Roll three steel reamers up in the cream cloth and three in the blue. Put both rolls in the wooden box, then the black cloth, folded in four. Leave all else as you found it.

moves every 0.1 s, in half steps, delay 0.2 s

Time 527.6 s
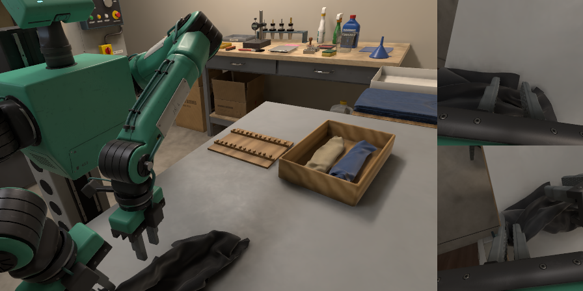C529 R448608325520593529553464577010e344562296 L456622355499600500535500594033e485528435

L500526498500500500500e510538489
L500524500
L498518500
L498510500
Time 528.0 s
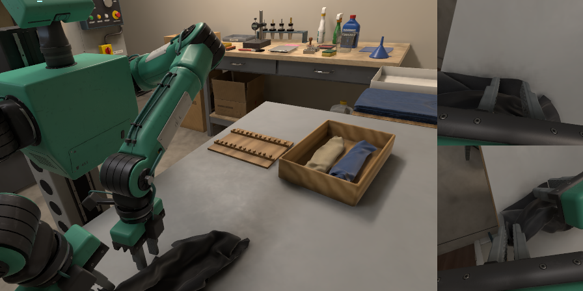C529 R448608325521593530553463576010e344562296 L456628354499600500534500594033e487534433

hold
hold
hold
L499500502
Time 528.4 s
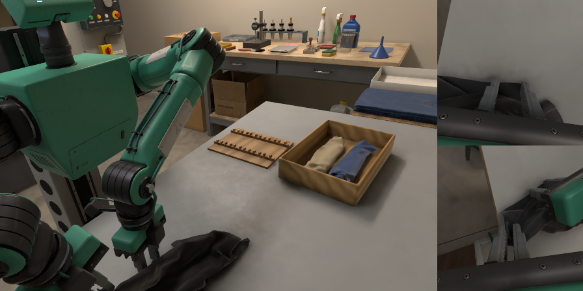C529 R448608325521593530553463576010e344562296 L456630354499600500534500594033e487535433

L499502502
L499504502
L500504502
L500506502
hold
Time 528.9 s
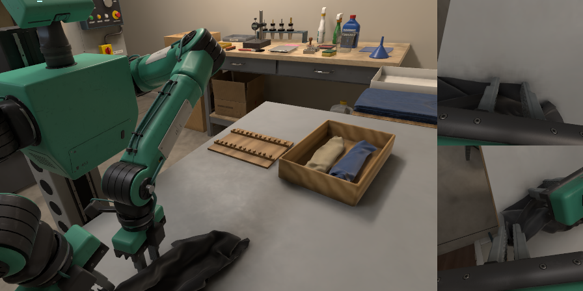C529 R448608325521593530553463576010e344562296 L455631354499600500534500594033e487535433

L501506504500500500493
L501504506
L502504508498500500490
L502504510
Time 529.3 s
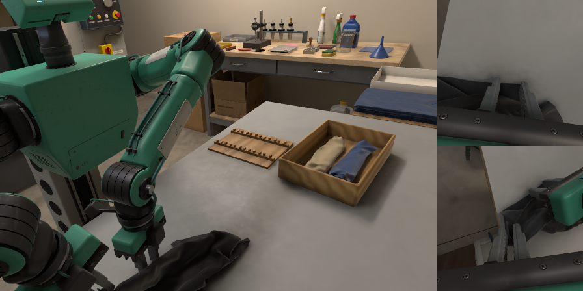C529 R448608325521593530553463576010e344562296 L456631354500600500534500594021e487535433

L502504510500500500496
L502504510
L503504512500500500492
L504504516500500500492
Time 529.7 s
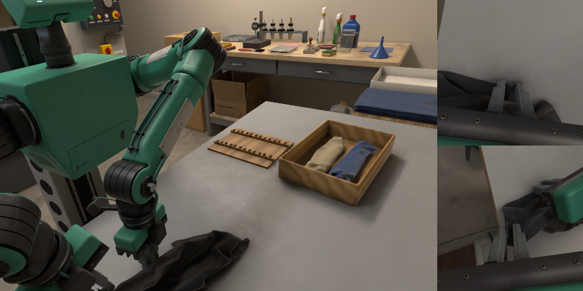C529 R448608325521593530553463576010e344562296 L456631356500600500534500594007e488535434

L504504516500500500495
hold
hold
L499506504
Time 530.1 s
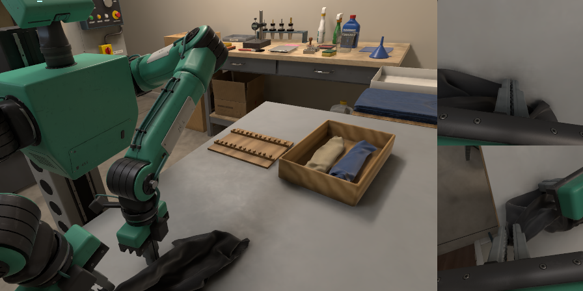C529 R448608325521593530553463576010e344562296 L457631357500600499534501594002e489534435

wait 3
L499502506
L500498508
L501490512
R499494504 L502478516
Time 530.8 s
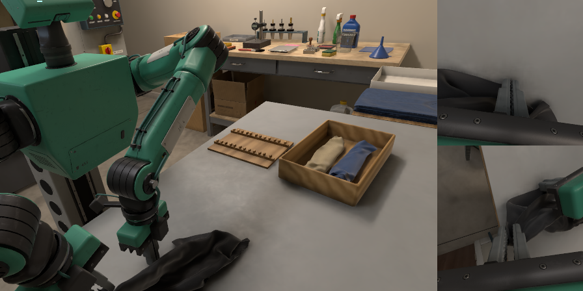C529 R448608325521593530553463576010e344562296 L457631358500600500534500594002e489534436

R497492507 L503468520
R497490507499500502500 L504464524500502500500
R495486512495500503500 L505460528500504500500
R494482518491500504500 L507456531500506500500
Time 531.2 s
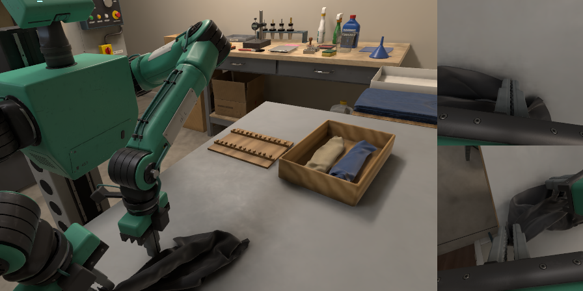C529 R448607325520593530553464577010e344562296 L458624362500600500535500594002e491530439

R491478525491500506500 L506452535500508500500e512470532
R490474527490500509500 L507452539502508500500e510468535
R490474527490500509500 L507452537502508500500e510472535
R490474527490500509500 L507450537502510501500e513476536
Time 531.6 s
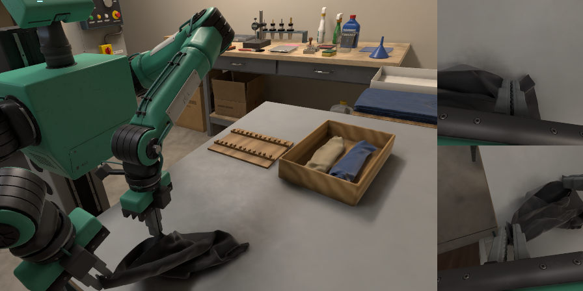C529 R446602330516596523555472579010e347560295 L459615369500600500540500592002e494523447

R490472529489500507500 L507450537500510502500
R493470530489500507500e524476498 L509450539500510500500
R496468534489500507500 L509450539500508500500
R497462538489500507500 L512448540502506500500
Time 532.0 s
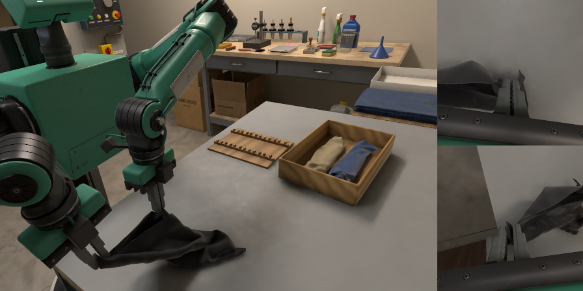C529 R444596336511598515556481581010e351556295 L461604377499600500547500588002e496517456

R500458541491500506500 L514446540502506500500
R502456543493500506500 L516446539500506500500e507476546
R502454543493500506500 L516444539500506500500
R500454545493500506500 L514446542500506500500
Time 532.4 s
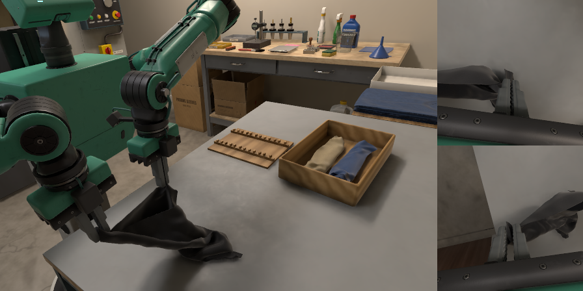C529 R444589343507599509557488582010e359550295 L464594384499600500550500586002e499511467

R502454545493500506500 L514446542500506500500
R502454545493500506500 L514446542500506500500
R502454543493500506500e544458512 L516444539502506500500
R502454543493500504500 L516446539502506500500
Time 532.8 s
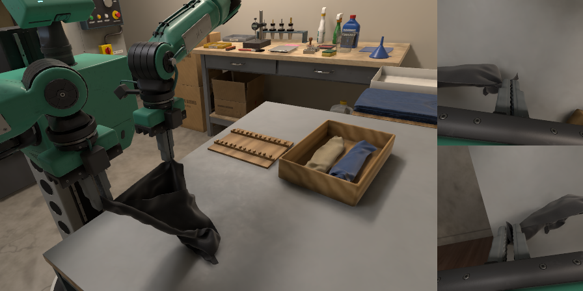C529 R445579353503600504557495582010e370543297 L467582392499600500554500584002e500507478

R503450540495500503500 L513444538500504500500e498482546
R505450538497500503500 L513446536
R506448535 L514446534500502500500
R508448533 L514446532
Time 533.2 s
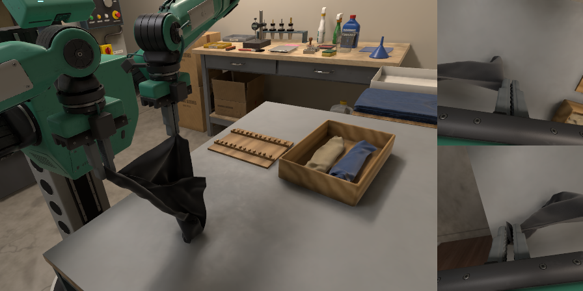C529 R446569361500600500557500582010e378534300 L471571400499600500556500583002e500504488

R510448533 L514448532
R510446533e525462521 L514446532
R510446533 L514448532
R508448533 L512448532e491486533
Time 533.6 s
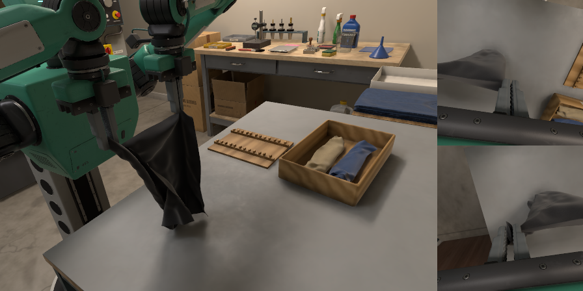C529 R448558368500600500557500582010e384527304 L474560406499600500557500582002e500502496

R507454529 L511452530
R506458523 L510458524
R504470518 L508470517
R503482512 L505482511
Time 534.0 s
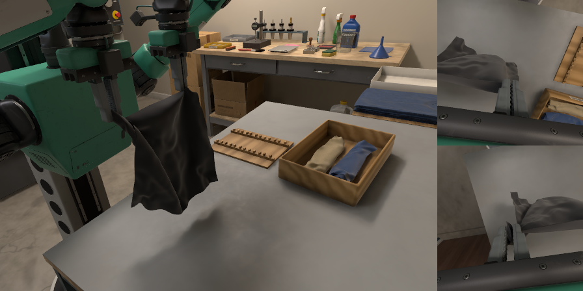C529 R449547374500600500557500582010e389520308 L477548413499600500557500582002e498499503

L499492506
R499496502
hold
hold
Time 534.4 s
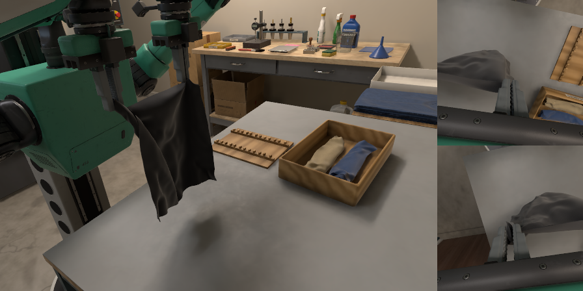C529 R450546375500600500557500582010e390519309 L477547413499600500557500582002e498499504

hold
hold
hold
hold
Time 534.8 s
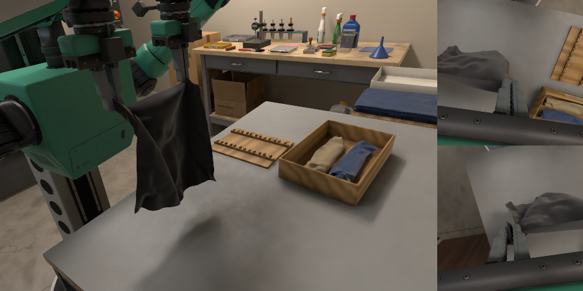C529 R450546375500600500557500582010e390519309 L477547413499600500557500582002e498499504

hold
hold
hold
hold
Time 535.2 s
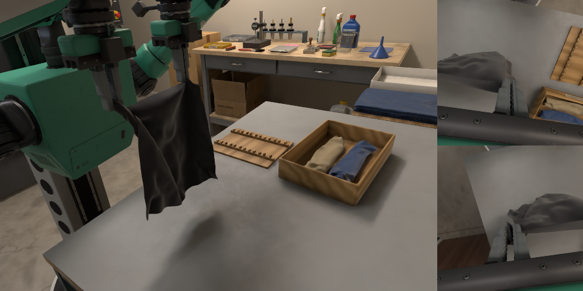C529 R450546375500600500557500582010e390519309 L477547413499600500557500582002e498499504

hold
hold
hold
hold
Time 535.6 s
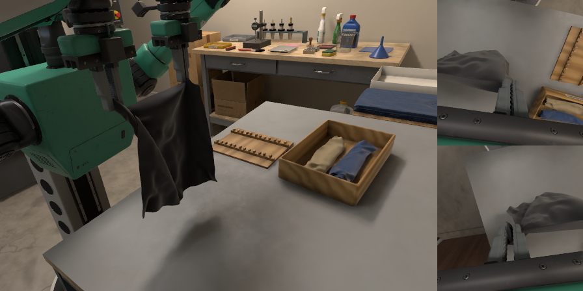C529 R450546375500600500557500582010e390519309 L477547413499600500557500582002e498499504

hold
hold
hold
hold
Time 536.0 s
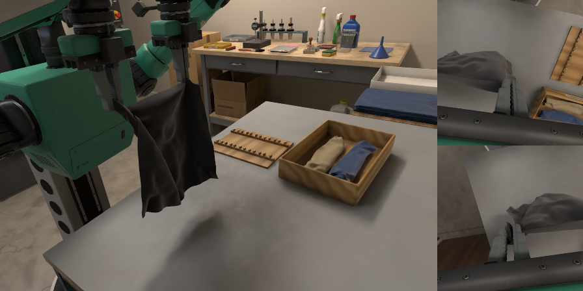C529 R450546375500600500557500582010e390519309 L477547413499600500557500582002e498499504

hold
hold
hold
hold
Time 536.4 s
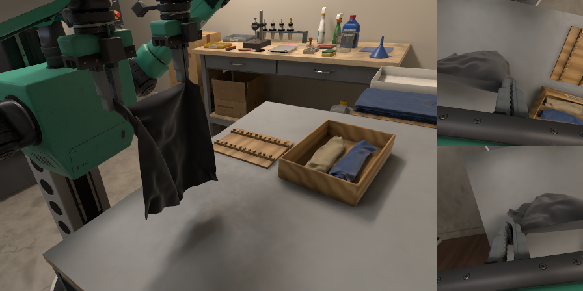C529 R450546375500600500557500582010e390519309 L477547413499600500557500582002e498499504

hold
hold
hold
hold
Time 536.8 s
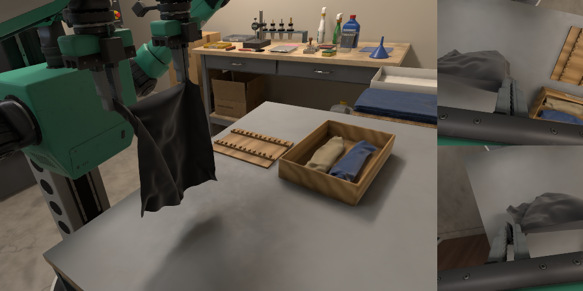C529 R450546375500600500557500582010e390519309 L477547413499600500557500582002e498499504

hold
hold
hold
hold
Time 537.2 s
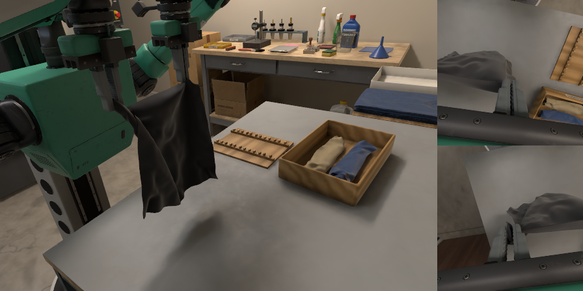C529 R450546375500600500557500582010e390519309 L477547413499600500557500582002e498499504

hold
hold
hold
hold
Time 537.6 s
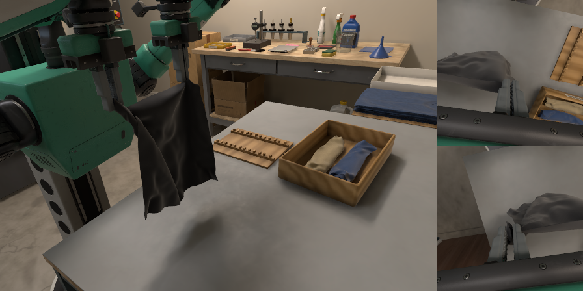C529 R450546375500600500557500582010e390519309 L477547413499600500557500582002e498499504

hold
hold
hold
hold
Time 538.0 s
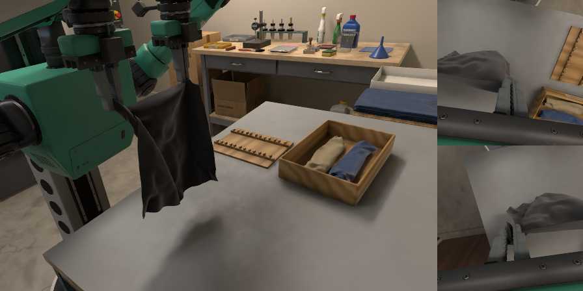C529 R450546375500600500557500582010e390519309 L477547413499600500557500582002e498499504

hold
hold
hold
hold
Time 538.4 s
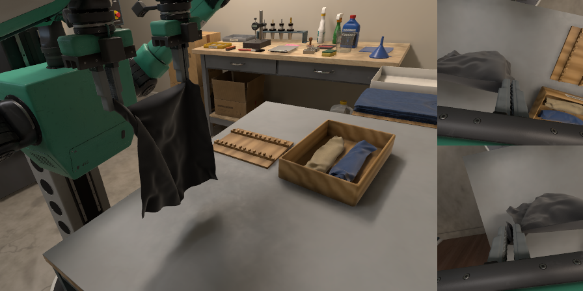C529 R450546375500600500557500582010e390519309 L477547413499600500557500582002e498499504

hold
hold
hold
hold
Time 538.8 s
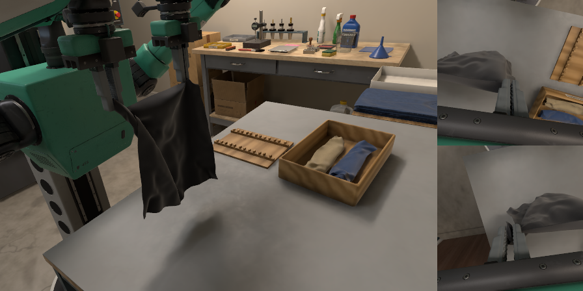C529 R450546375500600500557500582010e390519309 L477547413499600500557500582002e498499504

hold
hold
hold
hold
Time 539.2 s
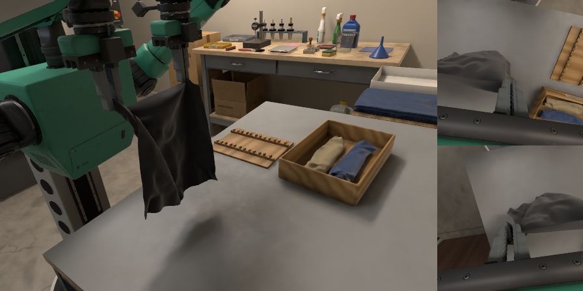C529 R450546375500600500557500582010e390519309 L477547413499600500557500582002e498499504

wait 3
R500506502 L502506501
R504514501 L505514503
R510530500 L511530502
R516542498e509516496 L515542501
R524552496 L522552497
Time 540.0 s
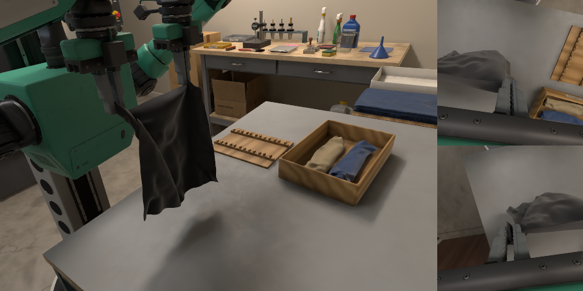C529 R452551375500600500557500582010e391521309 L479552413499600501557500582002e499501504

R529552491 L527552494e517520492
R531550484 L532550486
R534544478 L534546480
R537542475 L537542475
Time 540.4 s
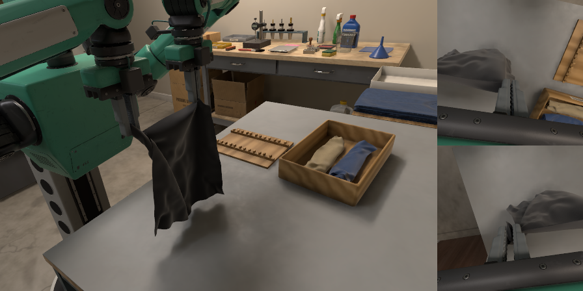C529 R457561372499600500557500582010e394526307 L484562412499600501557500582002e503505503

R539540474 L539540472
R541538472 L541538472
R541538472e514518499 L543538473500500498500e512522472
R541538472 L543538471e510522471
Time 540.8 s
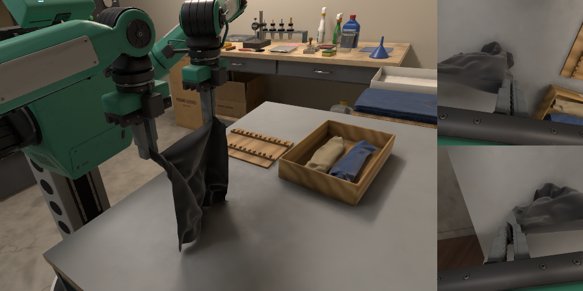C529 R468571365499600500557500582010e397532306 L494573405499600501557500582002e507511497

R541536472 L543538471e512526471
R543538471 L543538471e513528470
R541538472 L541538474e512528471
R539538472 L541538474e512530471
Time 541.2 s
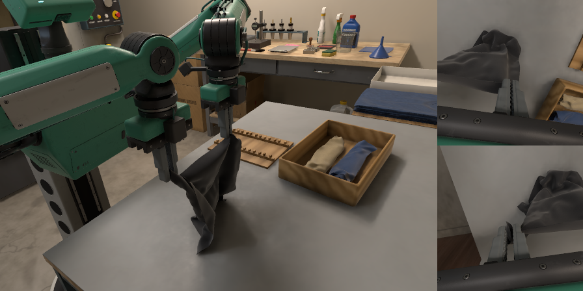C529 R476578360500600500557500582010e400535306 L503580399499600501557500582002e509516491

R539538472 L539538472e511532469
R539538472 L539538474e509530469
R539538474 L539540474e509532469
R537536475 L537536475e507532468
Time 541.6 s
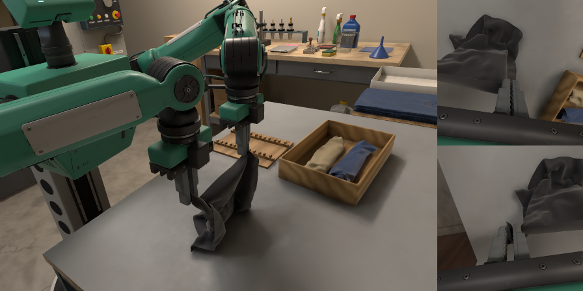C529 R485587353499600500557500582010e404540306 L512589393499600501557500582002e511522485

R535536475 L536536477e507532468
R533536476 L534538478e505532468
R532534478 L534534478
R528530481 L528530481
